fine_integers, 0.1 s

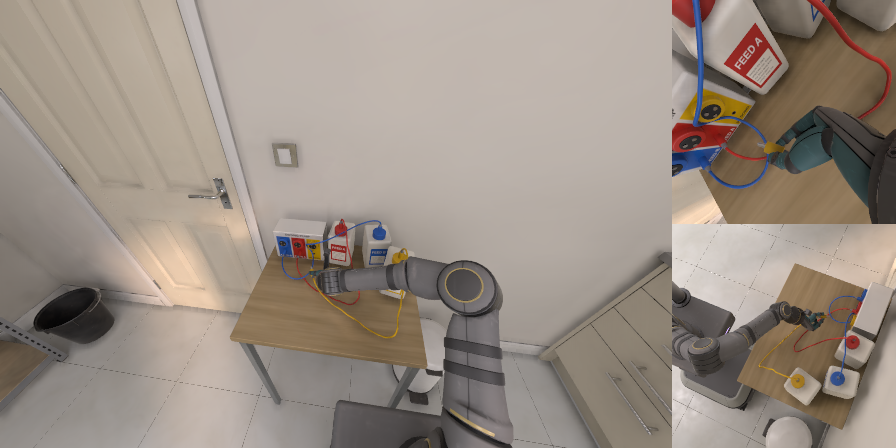R 520 313 69, 44 81 -39, 36 -56 -75, 3, tips 13 27 104, 13 49 106, 6 38 52. Base. Camera 25 170 699, 78 10 -62, 13 -99 0
52009,31347,6893,-20425,-1235,-7224,346,1291,2744,10434,1311,4945,10569,578,3755,5237,0,0,0

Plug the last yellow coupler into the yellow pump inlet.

55395,31068,5668,-20123,1357,-7126,0,1369,3952,10049,1520,3655,10088,572,3782,5303,-4,11,1
